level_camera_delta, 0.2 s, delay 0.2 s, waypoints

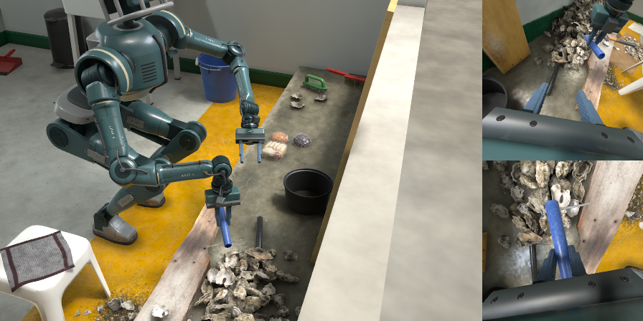R -40 1103 1283, 3 99 -11, -98 1 -20, 23. L 55 1044 1574, 3 59 -80, -100 0 -4, 55. Camera 1453, 1 55 83, 100 -2 0

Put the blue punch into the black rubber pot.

R560487567480517498477 L468526452499499501500
